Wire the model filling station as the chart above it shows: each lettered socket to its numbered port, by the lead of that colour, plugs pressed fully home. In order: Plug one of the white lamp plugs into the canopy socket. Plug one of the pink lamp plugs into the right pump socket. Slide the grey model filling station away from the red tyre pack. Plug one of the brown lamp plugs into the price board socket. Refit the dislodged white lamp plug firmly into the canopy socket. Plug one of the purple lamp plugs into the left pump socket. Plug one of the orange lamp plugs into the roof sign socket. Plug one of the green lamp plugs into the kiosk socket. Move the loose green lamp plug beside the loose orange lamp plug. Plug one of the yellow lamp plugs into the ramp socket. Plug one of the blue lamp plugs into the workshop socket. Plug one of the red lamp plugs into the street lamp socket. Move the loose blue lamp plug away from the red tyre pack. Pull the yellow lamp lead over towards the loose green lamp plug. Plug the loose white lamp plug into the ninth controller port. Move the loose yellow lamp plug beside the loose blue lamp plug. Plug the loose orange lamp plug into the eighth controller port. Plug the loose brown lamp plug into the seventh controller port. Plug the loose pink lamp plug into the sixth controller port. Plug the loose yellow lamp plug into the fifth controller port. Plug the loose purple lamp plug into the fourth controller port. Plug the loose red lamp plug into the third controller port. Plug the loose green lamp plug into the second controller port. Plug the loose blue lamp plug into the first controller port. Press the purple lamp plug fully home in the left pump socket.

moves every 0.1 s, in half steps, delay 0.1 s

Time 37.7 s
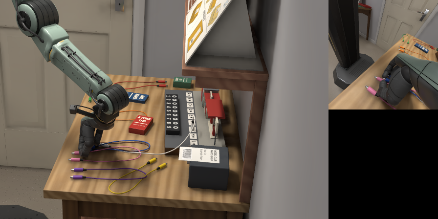C526 R447717612475596485481510598002t522541629i524570631m508554578r487550569e413619637

Rt500499500
Rt500499500i500502500
Rt500497500i499504500m500499503r500499503
Rt500498500m500499507r500499506
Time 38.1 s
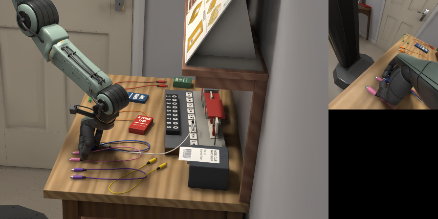C526 R447717612475596485481510598004t522540629i524572631m508554578r487550569e413619637

Ri500502500m500500507r500499506
Rm500500505r500499505
hold
Rm500500503r500500502
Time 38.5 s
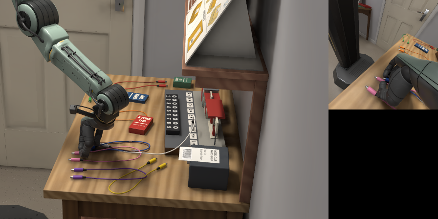C526 R447717612475596485481510598006t522538629i524575631m508553585r487549576e413619637

Rm500500503r500500502
hold
R500504500m500500502r500500502
hold
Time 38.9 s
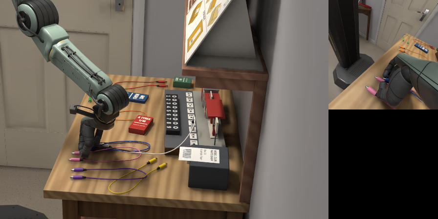C526 R447717612475596485481510598006t522538629i524575631m508552588r487549579e413619637

hold
hold
Rt500501500i500498500
Rt500505500i500495500
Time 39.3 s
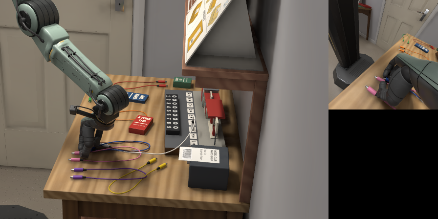C526 R447717612475596485481510598006t522538629i524574631m508552589r487549580e413618636

hold
Ri500495500
Rt500499499i500499499
Rt501501498i501497498m500500497r500500497
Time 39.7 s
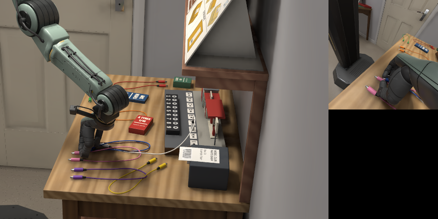C526 R447717612475596485481510598001t522541629i524571631m508552589r487549580e413618636

Rm500499496r500500496
Rt500504499i500497499
Ri500497499m500500496r500500497
Rm500500496r500500497
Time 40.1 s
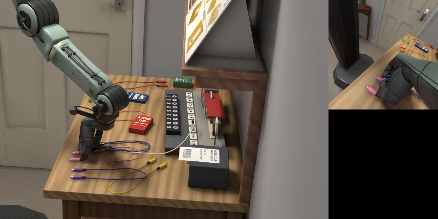C526 R447717612475596485481510598001t522541628i524570630m508552586r487549576e413618636

Rm500500496r500500497
Rm500500496r500500497
Rr500501497
Rm500501497r500501497
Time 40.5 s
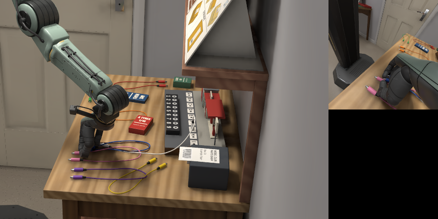C526 R447717611475596485481510598001t522541628i524570630m508552581r487549573e413618636

Rm500501498
Rr500501498
hold
hold
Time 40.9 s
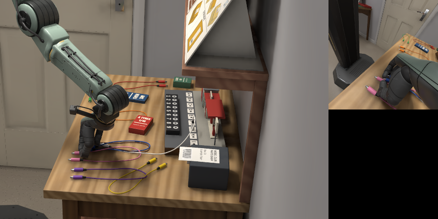C526 R447717612475596485481510598001t522541628i524570630m508553578r487551569e413618636

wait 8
Rt501503498
hold
hold
hold
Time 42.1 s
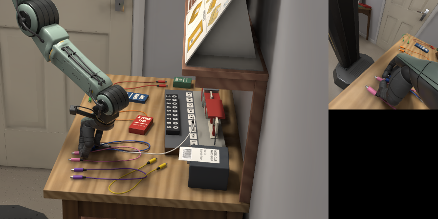C526 R447717612475596485481510598001t522541628i524570630m508553578r487551569e413618636

hold
hold
hold
hold
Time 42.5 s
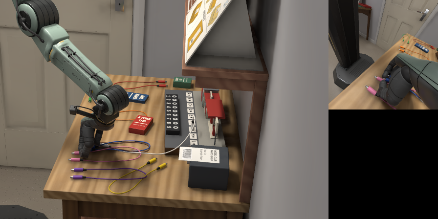C526 R447717612475596485481510598001t523541628i524570630m508553578r487551569e413618636

hold
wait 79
Rt500502500i500499500
Rt500499500i500501500
hold
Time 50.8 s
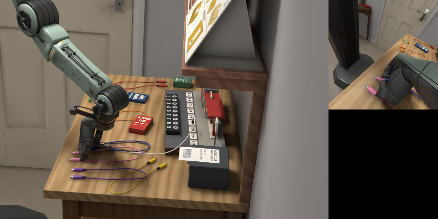C526 R447717612475596485481510598002t522541628i524570630m508553578r487551569e413618636

Ri500501500
Rt500499500i500501500
Rt500498500i500502500
Rt500496500i499503500
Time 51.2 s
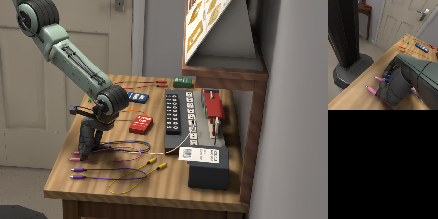C526 R447717612475596485481510598003t522539628i524571630m508553578r487551569e413618636

Rt500497500
Rt500499500i500502500m500500503r500499503
Rt500501500
Ri500501500
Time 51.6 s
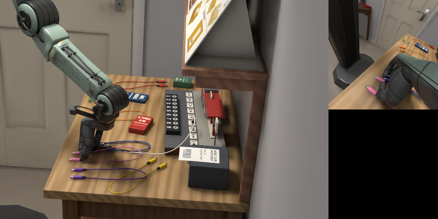C526 R447717612475596485481510598008t522537628i524574630m508553579r487550570e413618636

hold
R496500500
R492502500
R490502500m500499503r500499502
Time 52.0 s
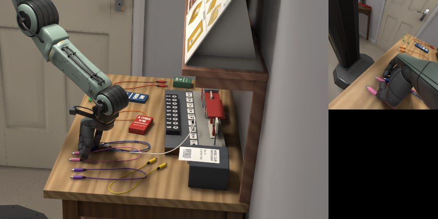C526 R446717611475596485481510598007t522537628i524574630m508553581r487550572e412619637

R488502498
R490502498r500500502
hold
hold
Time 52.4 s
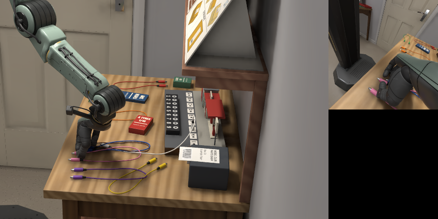C526 R444717611475596485481510598006t522537628i524574630m508552584r487549574e411620637

Ri499501501
hold
hold
Rt500502500i500499501m500500506r500499506
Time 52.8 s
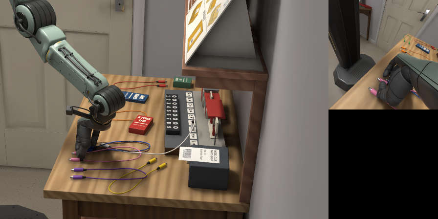C526 R444717611475596485481510598006t522538628i524574630m508552584r487549574e411620637

Rt500504501i500496501
hold
Rt500503500i501495500
Rt500497500i501495500
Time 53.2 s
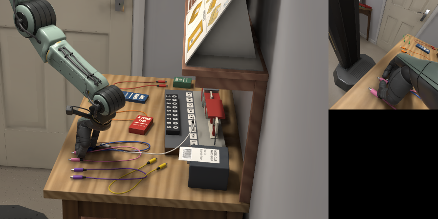C526 R444717611475596486481510598001t522541629i524571630m508552589r487548580e411620637

Rt500497500i501495500
Ri500496500
Rt500501500i500498500
Rt500505499i500499499m500500499r500500499
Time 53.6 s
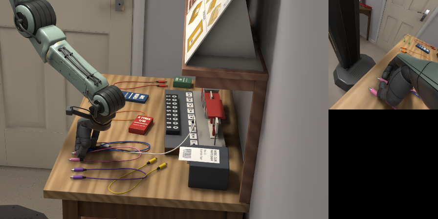C526 R444717611475596486481510598001t522538629i525565630m508552589r487548580e411620637

Rt500506498i500498498m500500496r500500496
hold
Ri501497499m500500496r500500496
Rt500502500m500500496r500500497
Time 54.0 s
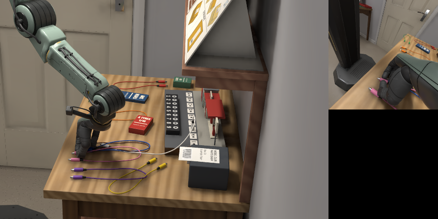C526 R444718611475596485481510598000t522542628i525566630m508552585r487548576e411620637

Rt500501500i500498499m500500496r500500497
Ri500498499m500501497r500501498
hold
hold
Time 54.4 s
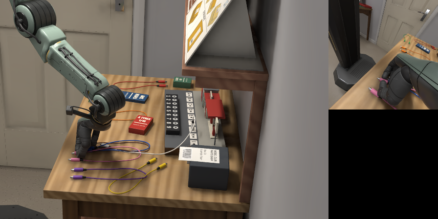C526 R444717611475596485481510598000t522541628i525565630m508553581r487549573e411620637

R496500498m500500501
R490500498
R486500496
R482500496
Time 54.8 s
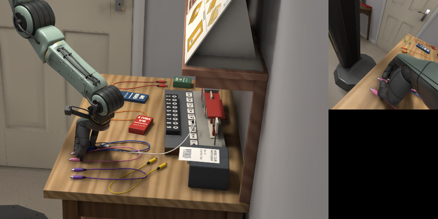C526 R443717611475596485481510598000t522541628i525565630m508553582r487549573e410620638

R482500496
R486500496
hold
hold
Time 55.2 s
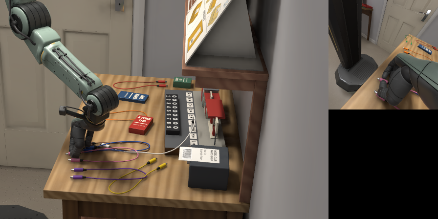C526 R440717610475596485481510598000t522541628i525565630m508553582r487549573e407622638

hold
hold
hold
hold
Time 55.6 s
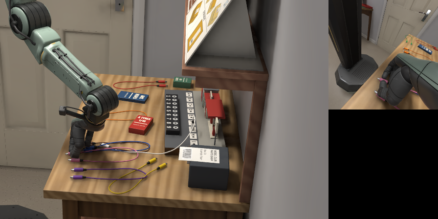C526 R440717610475596485481510598000t522541628i525565630m508553582r487549573e407622639

hold
Rt500501500i500499500
Rt500499500i500501500
hold
Rt500498500i500502500
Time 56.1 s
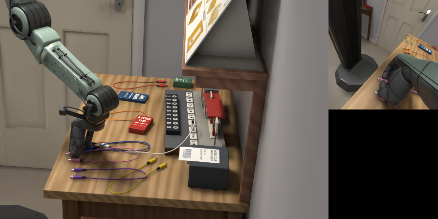C526 R440717610475596485481510598000t522540629i525566630m508553582r487549573e407622638

Rt500498500
Rt500495500i499504500
Rt500492500i499509500m500500503r500499503
Rt500494501r500499505
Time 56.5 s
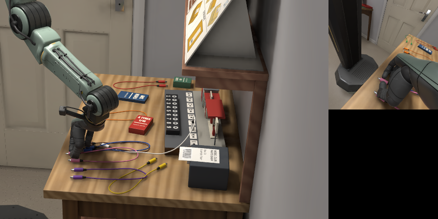C526 R440717610475596485481510598007t522535628i524571630m508553583r487549573e407622638

Rt500496500i499507500r500499505
Ri499504500m500500505r500500504
Ri499503501
Rt500501500
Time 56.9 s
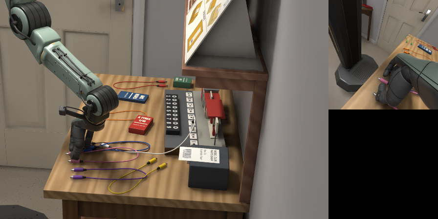C526 R440717610475596485481510598014t522532628i523577630m508553588r487548579e407622638

hold
R502502502
R510502504t500501500
R518502504
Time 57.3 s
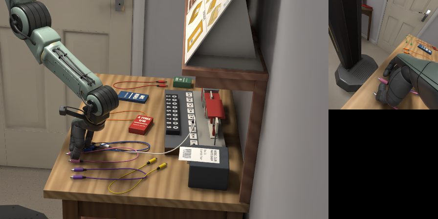C526 R441717610475596485481510598012t522533628i523577630m508553589r487548579e407621638

R516502502
R510502500
hold
R502502500
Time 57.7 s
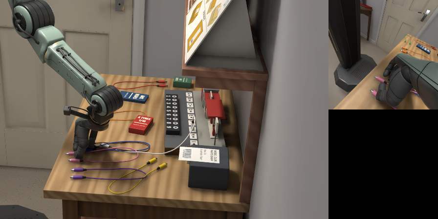C526 R443717611475596485481510598012t522534628i523577630m508553589r487548579e409620637

hold
Ri499500501
hold
Ri500500501
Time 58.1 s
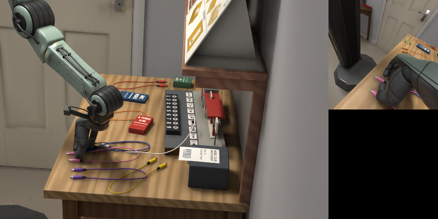C526 R443717611475596486481510598012t522534628i523577630m508553589r487548579e410620637

Rt500501500i500500501
Rt500504500i500496500
Rt500505500i500495500
hold
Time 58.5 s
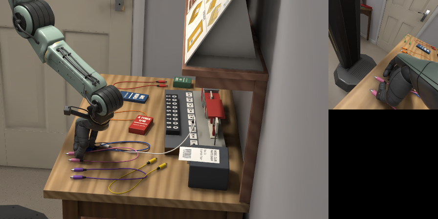C526 R443717611475596486481510598007t522537629i524574630m508553589r487548579e410620637

Rt500503500i500495500
Ri501495500
Rt500502500i501495500
R500502500t500503500i501495500
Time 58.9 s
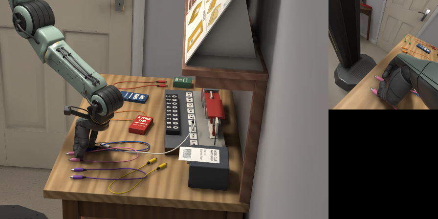C526 R443717611475596485481510598002t522540629i525568630m508553589r487548579e409620637

Rt500504500i500495500
Rt500500499i499500500
Rt500502498i500499498m500500498r500500499
Rt501503498i501498498m500499496r500500496
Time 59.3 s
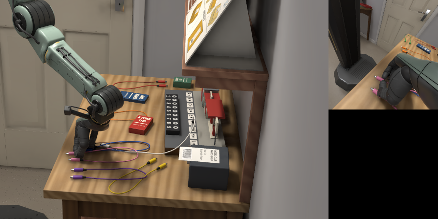C526 R443717611475596485481510598000t522540629i525566631m508553589r487548579e410620637

Rt501504499i501497499
Rm500500496r500500496
Ri500497499m500500496r500500497
Rt500503499m500500496r500500497
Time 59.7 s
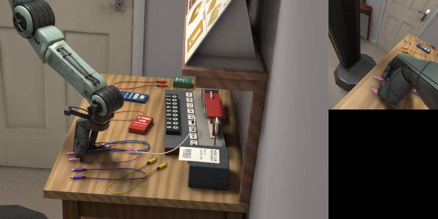C526 R443717611475596485481510598000t523542628i525565630m508552584r487548575e410620637

Ri500496498m500500496r500500497
Rm500500497r500501497
hold
Rm500501498r500501498
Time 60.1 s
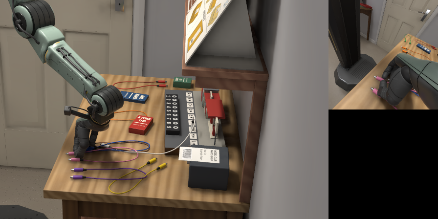C526 R443717611475596485481510598000t522542628i525565630m509552580r487549571e410620637

hold
Rr499502499
hold
hold
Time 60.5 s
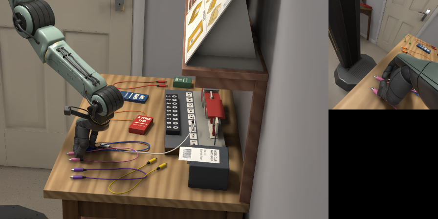C526 R443717611475596485481510598000t522542628i525565630m509553578r486551569e410620637

hold
hold
R500494500t500504499i501495498
R502484500t500507498i501493497
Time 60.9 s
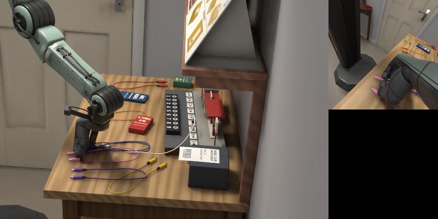C526 R443717611475596485481510598000t522542628i525565631m509553578r486551569e409620638

R512470502500500496500t500505498i501495497m500500499r500500499
R524458506498502492500t501503499i501497498
R538452509496502484500i501496498
R546450513494502476500t501504498i501495497
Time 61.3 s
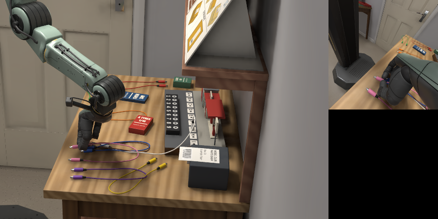C526 R447710611479597484482512598000t522542628i525565631m509553577r486551568e407622640

R560448515491504466500
R576446517489508458500t500505498i501494496m500501499
R590446520489510452500t500506498i501493496r500500499
R598450522489512448500t500507497
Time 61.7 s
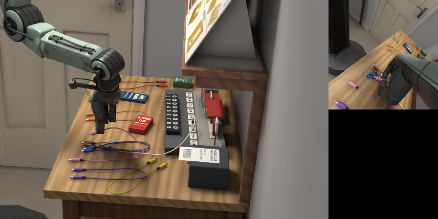C526 R463698615506597477491523597000t522542628i525565631m509554576r486551568e400627648

R602456524491516446500t501507497
R606464526493518446500
R606470524493520446500i502492495
R606476524493524448500
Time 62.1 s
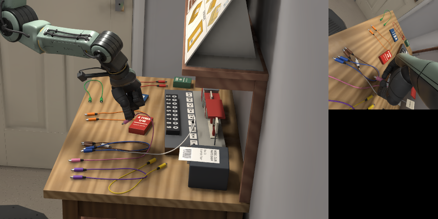C526 R490688620542585466517529594000t522542628i525565631m509554576r486551567e393630655

R600480524495526450500
R594488522497524454500
R586494522497524458500
R582500521499526462500
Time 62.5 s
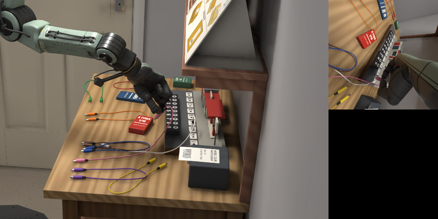C526 R512684625559567454543522587000t522542628i526565631m509554576r486551567e391630659

R576508521499526466500
R574512519499526468500
R564520519501526470500
R554532517502526474500
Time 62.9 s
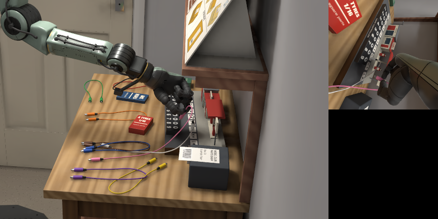C526 R527686628562555444562511578000t522542628i526565631m509554576r486551567e395630660

R546538517502524478500
R532532513502516484500
R514528508500508492500
R502520502
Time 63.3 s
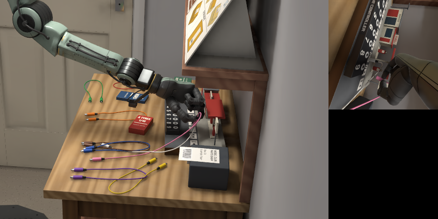C526 R536694630559547435574500567000t522542628i526565631m509554576r486551567e404627662

R498510500
R498506500t500504499i500494497m500500499
Rt500502499i500496497
Rm500499501r500500501
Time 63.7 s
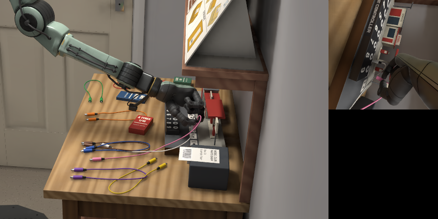C526 R536696630559547434574500567000t522542629i525565631m509554576r486551567e405627661

Rm500499502r500500502
Rm500499503
R500500500
hold
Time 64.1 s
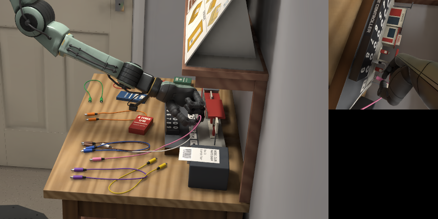C526 R536696630559547435574500567000t522542628i525565631m509553578r486551569e405627661

hold
R494494502
R486488500
R478486498
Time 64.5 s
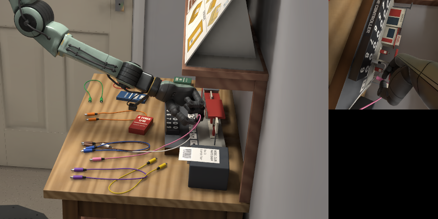C526 R535695631560547435574500567000t522542628i525565630m509553578r486551569e404627662

R474486498
R474498500
R482510500
R494516500
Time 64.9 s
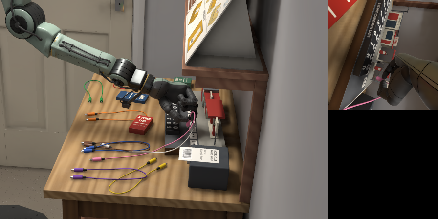C526 R529694631560547435574500567000t522542628i525565630m509553578r486551569e397629663

R506518500
R518514500
R524506500t501504499i501497499r500499501
R524500500
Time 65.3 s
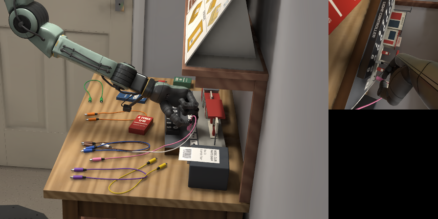C526 R532697630559547434574500567000t522542628i525565631m509553578r486551569e402628662

R522500500
R514500500
hold
hold
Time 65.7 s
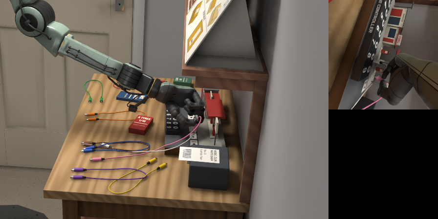C526 R536696630559547434574500567000t523542629i525565631m509553578r486550570e405627661

hold
hold
hold
R502504502
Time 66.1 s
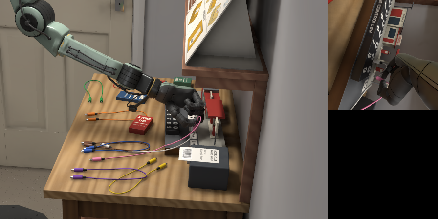C526 R535696630559547435574500567000t523542629i525565631m509553578r486550570e405627661

R504508502t500503499i500496498m500500501
R502510500
R502508498m500500501r500500501
R502508498m500500501
